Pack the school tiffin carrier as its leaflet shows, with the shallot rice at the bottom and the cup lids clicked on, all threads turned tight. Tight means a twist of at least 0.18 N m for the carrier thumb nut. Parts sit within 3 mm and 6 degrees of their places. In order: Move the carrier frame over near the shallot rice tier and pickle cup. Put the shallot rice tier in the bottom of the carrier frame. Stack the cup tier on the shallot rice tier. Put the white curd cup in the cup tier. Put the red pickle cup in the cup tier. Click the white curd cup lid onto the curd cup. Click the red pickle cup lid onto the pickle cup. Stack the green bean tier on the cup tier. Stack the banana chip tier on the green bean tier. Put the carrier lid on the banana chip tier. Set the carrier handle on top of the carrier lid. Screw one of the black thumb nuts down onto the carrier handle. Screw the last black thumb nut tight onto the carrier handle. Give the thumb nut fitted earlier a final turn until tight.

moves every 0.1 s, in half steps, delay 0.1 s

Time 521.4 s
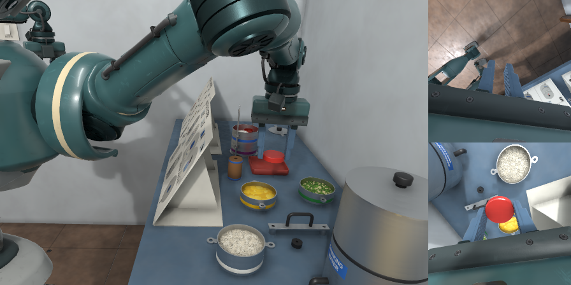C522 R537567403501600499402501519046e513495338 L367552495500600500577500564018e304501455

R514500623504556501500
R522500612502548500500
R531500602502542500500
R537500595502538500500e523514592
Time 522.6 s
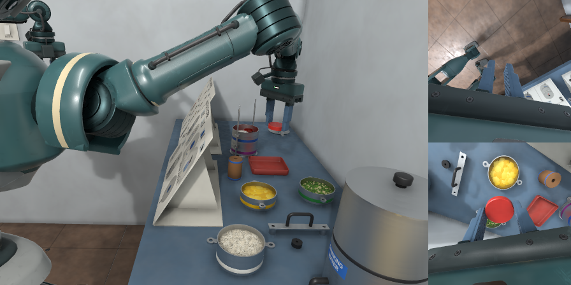C522 R550567449500600500434500575046e523498380 L367552495500600500577500564018e304502455

B503500502
B512498507
R501502502 B525496515
B537495523
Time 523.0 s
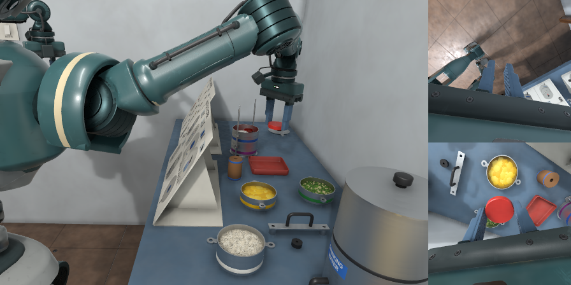C522 R550567451500600500434500575046e524498383 L366551496500600500576500565018e304502456

B547494529
B555493534
B561492537
B563492539
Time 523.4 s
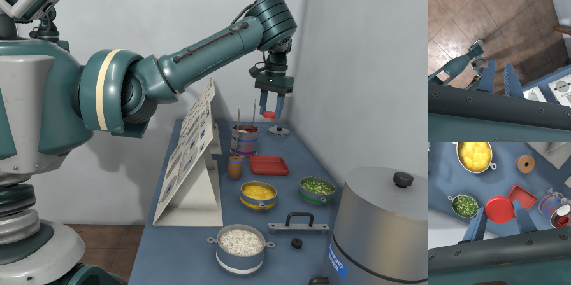C522 R550567488500600500427500568046e531498422 L362552515500600500569500572018e304502470

B562492538
B558493536
B552494532
B544494527
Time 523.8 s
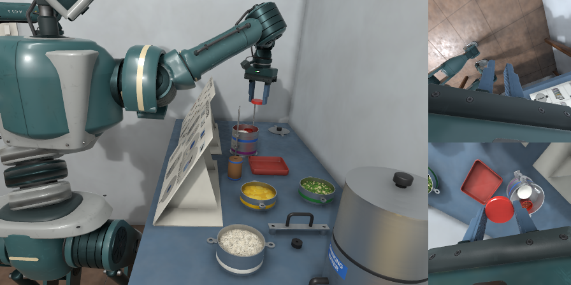C522 R545567530500600500420500559046e533498461 L355552535500600500561500579018e302502484

B533495520
B521497513
B508499506
hold
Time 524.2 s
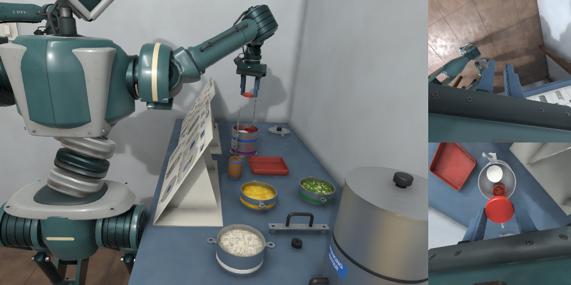C522 R541567550500600500416501555046e533498476 L351552545500600500556500583018e301502489

hold
hold
hold
hold
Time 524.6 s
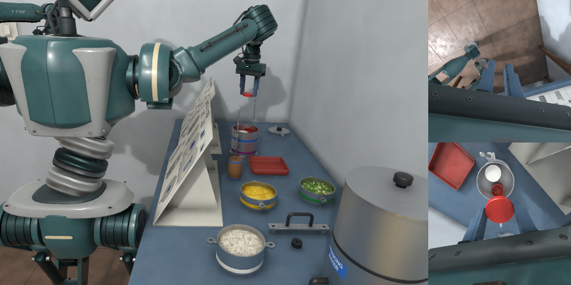C522 R541567549500600500416500555046e533499476 L351552544500600500556500583018e301502489

hold
R501520498
R502542497
R505564496
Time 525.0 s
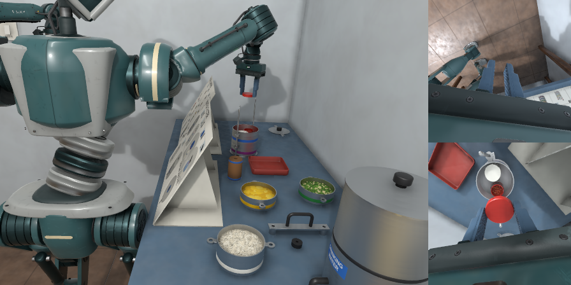C522 R541569549500600500416500555046e533499476 L351552544500600500556500583018e301502489

R505576496502502501500
R504580497
R501574498
R500558500
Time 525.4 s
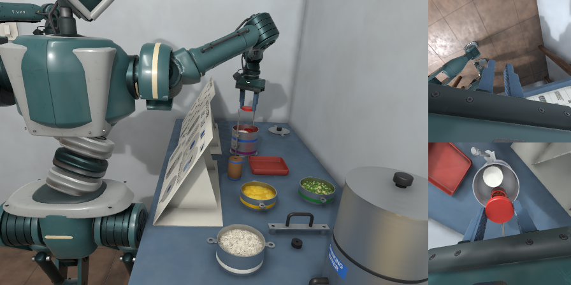C522 R541586548500600500417500555046e535505479 L351552544500600500556500583018e301502489

R500540500
R499520502
hold
hold
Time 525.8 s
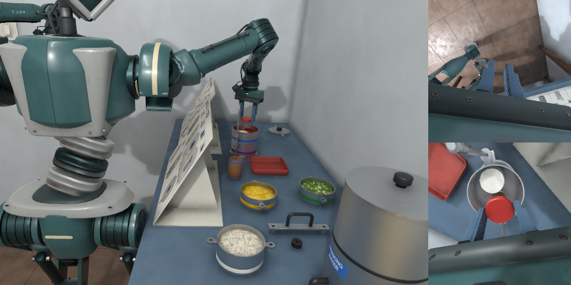C522 R541594548500600500417500555046e535507480 L351552545500600500556500583018e301502489

hold
hold
R511512509
R522528514500502500500
R518540512
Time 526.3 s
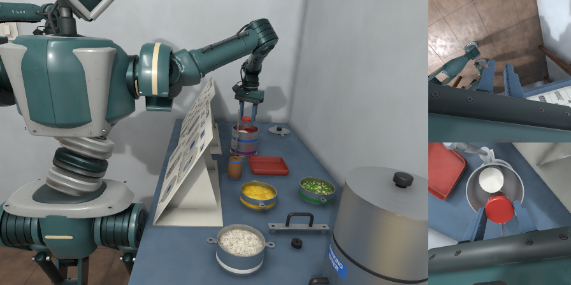C522 R543595549500600500417500556046e535509482 L351552544500600500556500583018e301502489

R510544508
R504534505
R502524501
R500520500
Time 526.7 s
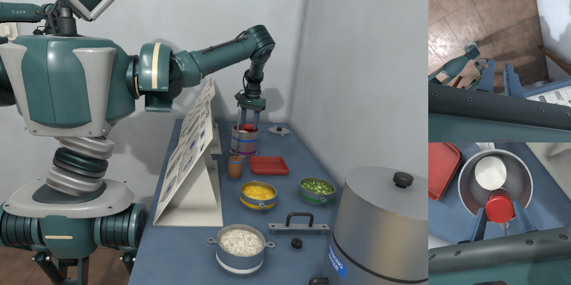C522 R545603551500600500417500556046e534512486 L351552545500600500556500583018e301502489

R500518500
R499518502
R500520500
hold
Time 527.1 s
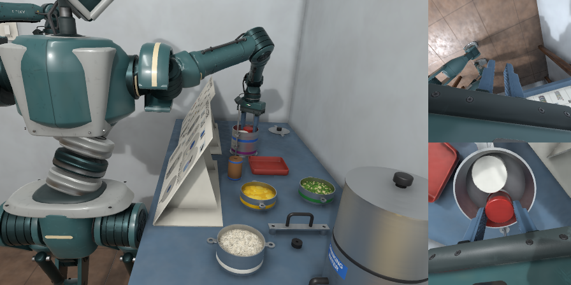C522 R545606551500600501417500556046e534514487 L351552544500600500556500583018e301502489

R501512498
hold
hold
R501508498
R501504498499500502510
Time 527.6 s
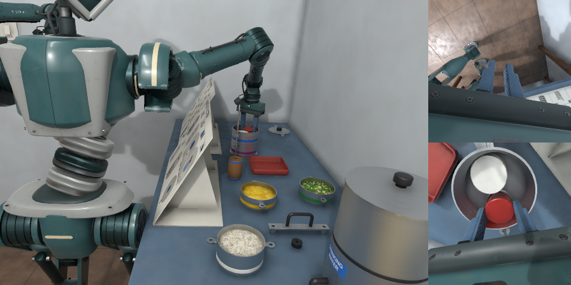C522 R545607551501600501417500556046e534514487 L351552544500600500556500583018e301502489

R499504497499500502506
hold
hold
R500494500
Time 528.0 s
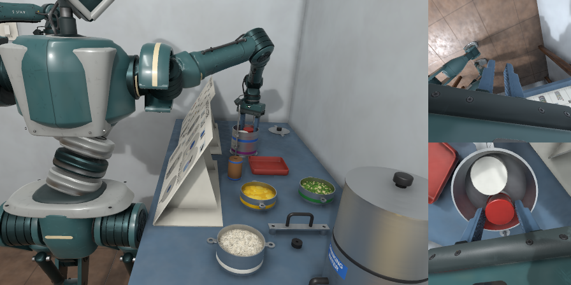C522 R545607551500600500417500556052e534514487 L351552545500600500556500583018e301502489

R502476501
R502454501
R500430500
R503416495500502500500
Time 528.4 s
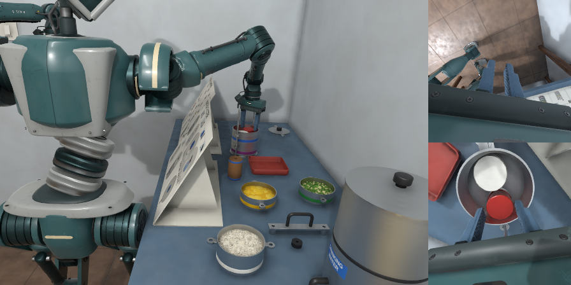C522 R545602551500600500417500556052e534512485 L351552545500600500556500583018e301502489

R512422475498512499500e512476454
R521438450498524499500
R530466425498542499500
R536488410498556499500
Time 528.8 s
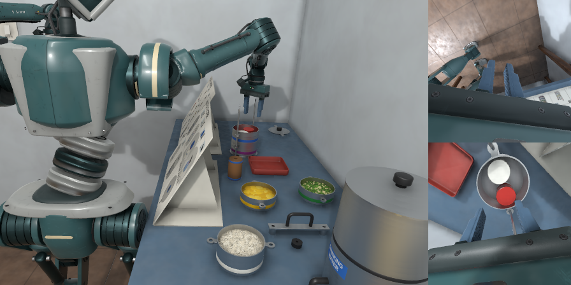C522 R547586545500600500423500563052e537506475 L351552545500600500556500583018e301502489

R536500403499568502497e514488414
R535502400499578502500
R539502398497586501497
R541502393496594500500
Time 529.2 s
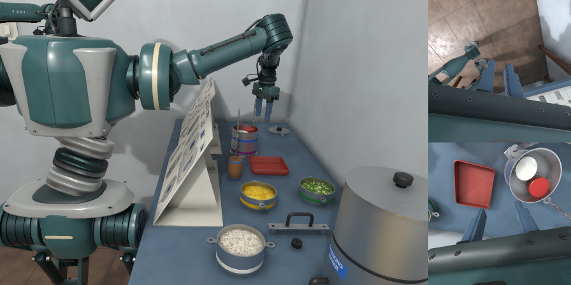C522 R555585523500600501469499595049e539500453 L351552544500600500556500583018e301502489

R543502389497600501500
R541504390497602501500
R540508392497602501497
R541518393497602501500
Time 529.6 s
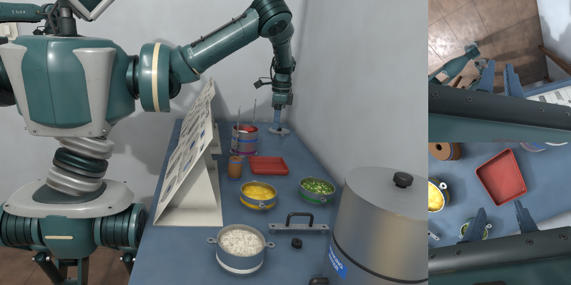C522 R563585502500600500533500595049e534492444 L351552544500600500556500583018e301502489

R542530391499604502500
R541544393500598500500
R540550396498592499500
R535550408498578499500
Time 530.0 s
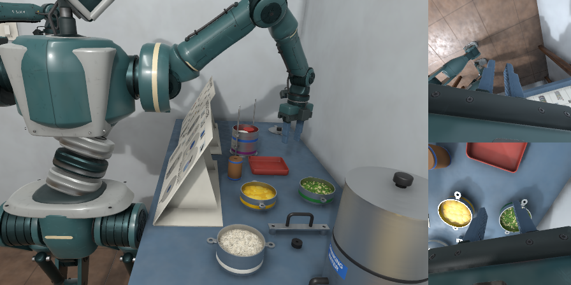C522 R573593476499600500592501538046e530488439 L351552544500600500556500583018e301502489

R528544424498558499497
R522534444500538500497
R514524462500524500500
R508514482498512499500
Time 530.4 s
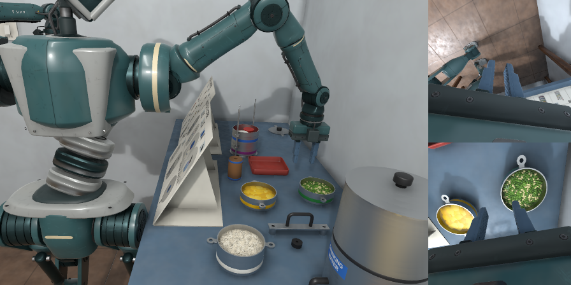C522 R579602461499600500600501499043e533491438 L351552544500600500556500583018e301502489

hold
R500500500
hold
hold
hold
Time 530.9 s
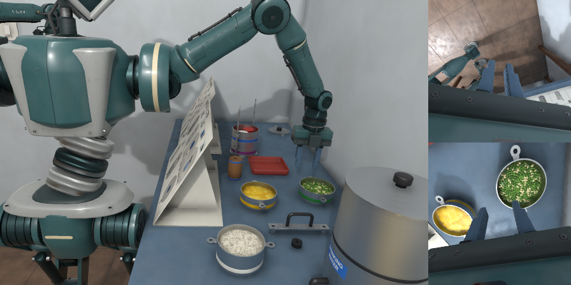C522 R579603459500600499600500496043e533491439 L351552544500600500556500583018e301502489

R498522503502500501490
R495548504502498501477
R496570507
R497576505500498500500e530550512
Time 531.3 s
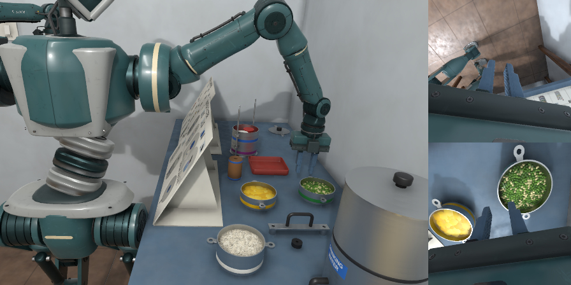C522 R578612460499600500600501497021e537497440 L351552544500600500556500583018e301502489

R496566503e524544506
R499546502
R500524500
R500508500
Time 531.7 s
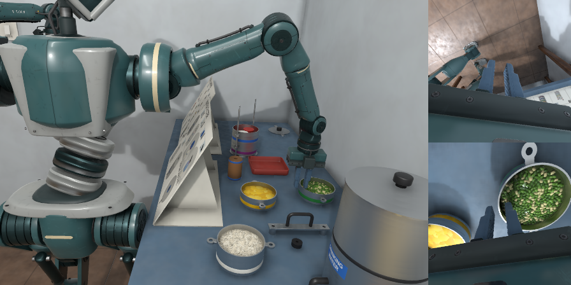C522 R578622461499600500600501498020e540504442 L351552544500600500556500583018e301502489

hold
hold
R500500500500500500480
hold
hold
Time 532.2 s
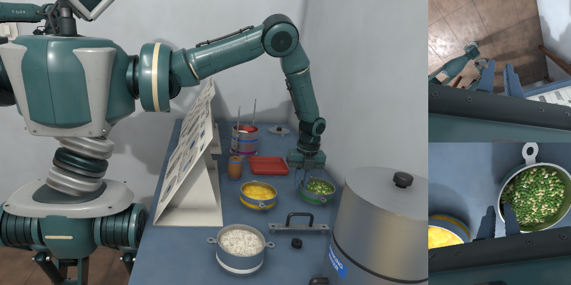C522 R578622461499600500600501498011e541504442 L351552545500600500556500583018e301502489

hold
hold
hold
R499486502500498500500
R498464503
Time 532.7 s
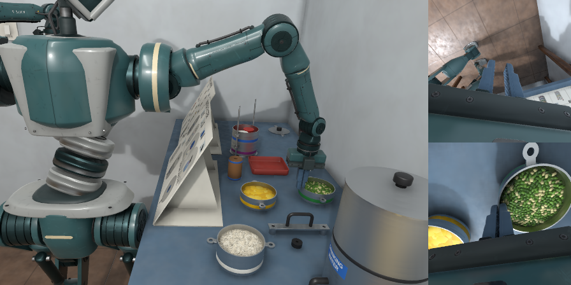C522 R578622461499600500600501498002e540504442 L351552545500600500556500583018e301502489

R495438513501490498500
R485418531501474498500
R477404545499456497500
R474398552498446499500e460444482
